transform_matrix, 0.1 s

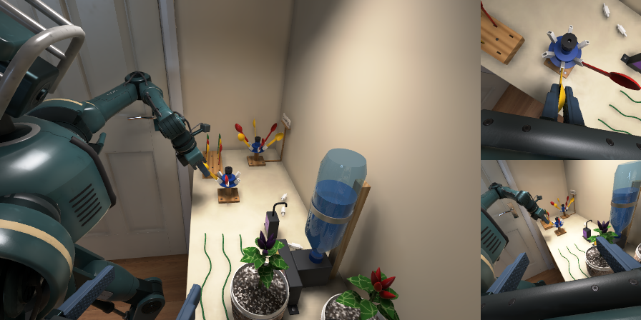R 238 -285 319, 51 83 -24, 85 -52 2, 110. L 411 202 145, 45 9 -89, 16 -99 -2, 9. Base. Camera 277 -488 619, 30 80 -52, 94 -33 4
right matrix: 0.110 0.854 0.508 0.238 0.218 -0.519 0.826 -0.285 0.970 0.020 -0.243 0.319; gripper: 0.110
left matrix: 0.881 0.157 0.446 0.411 0.132 -0.987 0.086 0.202 0.454 -0.017 -0.891 0.145; gripper: 0.009
base: 0.000 0.000 0.000

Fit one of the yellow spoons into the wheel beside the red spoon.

right matrix: 0.111 0.855 0.507 0.239 0.218 -0.519 0.826 -0.285 0.970 0.019 -0.244 0.318
left matrix: 0.862 0.259 0.435 0.414 0.224 -0.966 0.132 0.194 0.454 -0.017 -0.891 0.144; gripper: 0.006
